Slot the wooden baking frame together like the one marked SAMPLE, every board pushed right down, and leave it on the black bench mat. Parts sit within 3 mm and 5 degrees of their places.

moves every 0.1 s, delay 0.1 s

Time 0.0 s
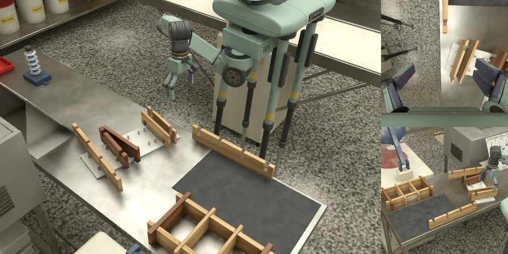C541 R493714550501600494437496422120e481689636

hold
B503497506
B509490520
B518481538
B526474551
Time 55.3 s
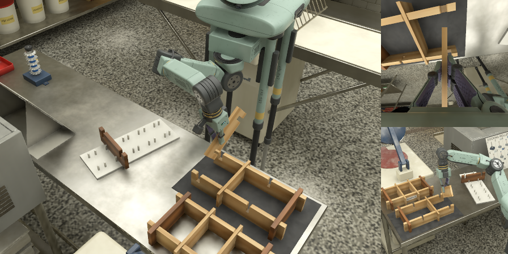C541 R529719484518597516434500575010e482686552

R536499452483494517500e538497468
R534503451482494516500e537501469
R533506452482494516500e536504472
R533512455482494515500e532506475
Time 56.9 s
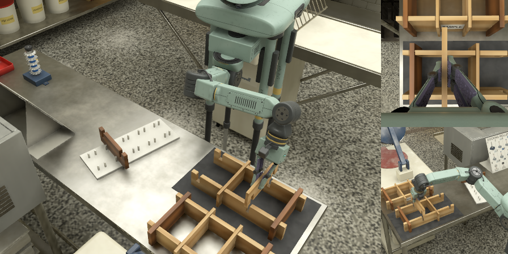C541 R557732446473591467423500563010e509692527

R500513500
R500513500
R500515501
R500516501
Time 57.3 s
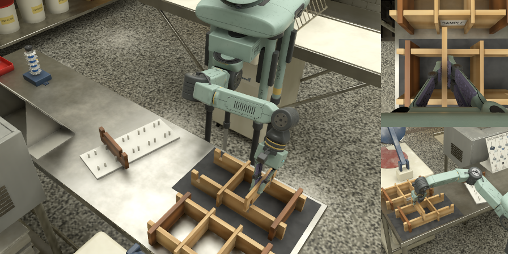C541 R557737446473591467423500563010e508694526

R500516500
R500513500
R500512500
R500513500
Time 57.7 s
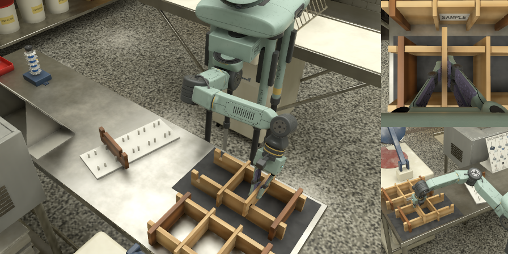C541 R557744446473591467423500563010e506697526

R500515500
R500515500
R500514500
R500513500
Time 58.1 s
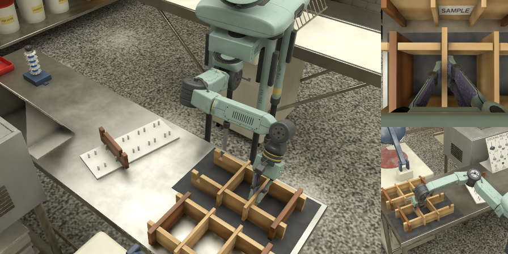C541 R557750446473591467423500563010e505699525

R500510500
R500506500
hold
hold
R500502500500500500529
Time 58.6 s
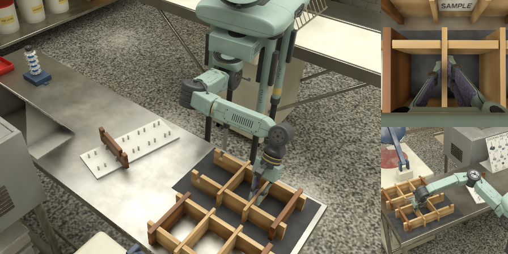C541 R557752446473591467423500563010e505701525

R500501500
hold
hold
R500498500
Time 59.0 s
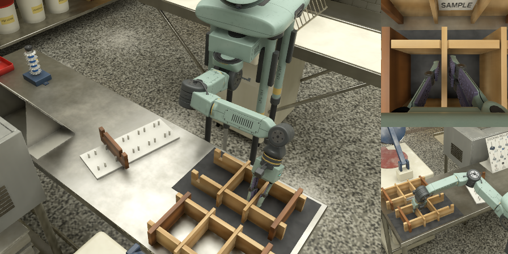C541 R557753446473591467423500563025e505701525

R500497500
R500489500
R500478501
R498462502501501500500
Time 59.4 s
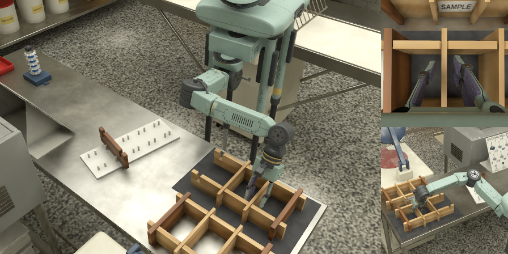C541 R557750446473591467423500563039e505699525

R494450503502502499500
R484447508505506496500
R472455515507510493500
R459470522509514491500
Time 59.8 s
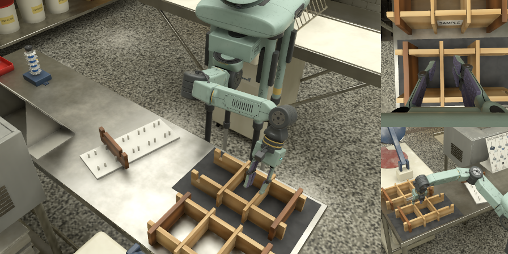C541 R554732448475592471425500566039e507692528

R450482527510516490500
R444490530510518489500
R444494530509518489500
R443496530508519488500e462509527
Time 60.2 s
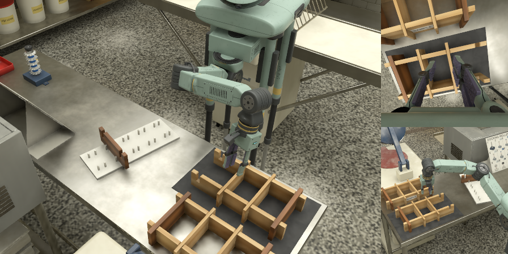C541 R536723458484598487441501581039e496690536

R443497530508519488500e463511529
R445498530507519488500e465511531
R444497531506520487500
R445498531504520487500
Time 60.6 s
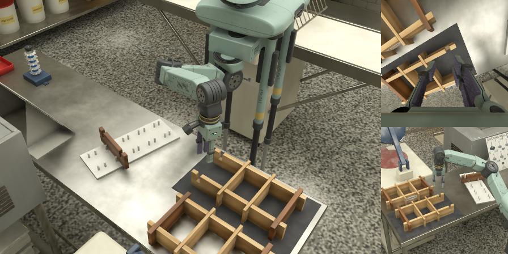C541 R513721471500600499465501594039e480693549

R445499530503521487500
R444500531503522487500
R445500530502522487500e479503545
R446501530500521488500
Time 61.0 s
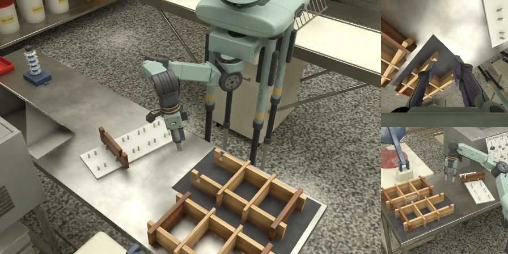C541 R487720486521598500498500600039e466698570

R445502530499522489500
R445504529498522490500
R445506528498522490500
R444507529497522491500
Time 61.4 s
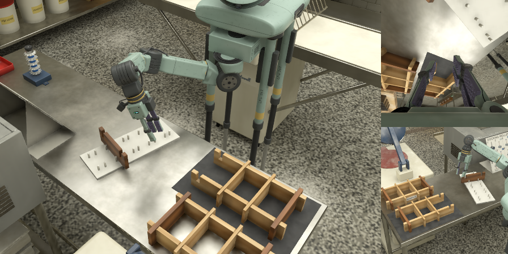C541 R465721498535593489529501596039e459703588

R445508528497522492500
R444509528496523493500
R446511527496522494500
R446514527495522494500
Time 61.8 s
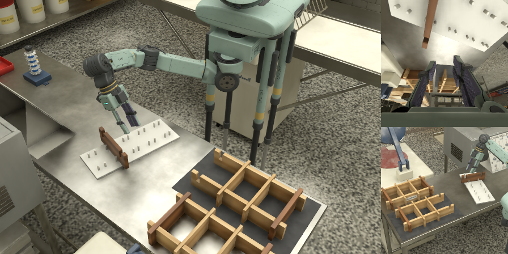C541 R442725510539587471558500581039e457708602

R450516525495520495500
R458519521496517496500
R471520514497512498500
R485514507499506499500
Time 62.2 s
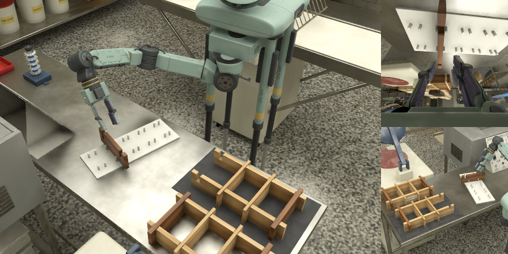C541 R423732520536582456578500563039e456715611

R495508502500502500500
R499502500
hold
hold
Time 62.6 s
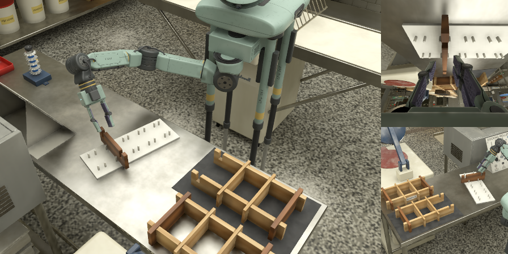C541 R420735521535582454580500560039e456716612

hold
R507509491500500500490
R514519483
R517528480
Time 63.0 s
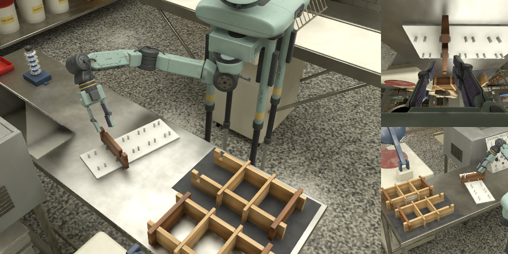C541 R422737519535582454580500560037e455718612

R514529483e498520500
R509526488
R504520494
R501510499
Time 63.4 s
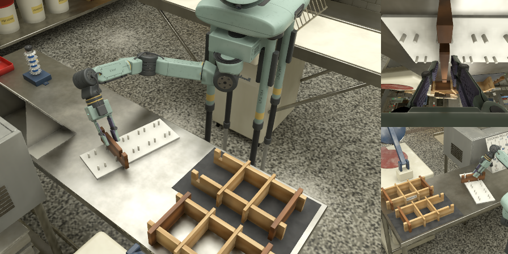C541 R427747513535582454580500560029e455723612

hold
hold
R500500500
R500500500500500500471
hold
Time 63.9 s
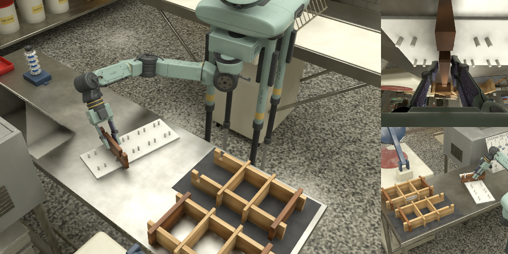C541 R427750512535582454580500560028e455725612

hold
hold
hold
hold
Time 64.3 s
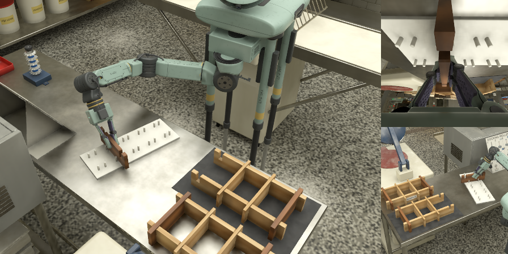C541 R427750513535582454580500560015e455725612

hold
hold
R500498500
R500486499500500501500
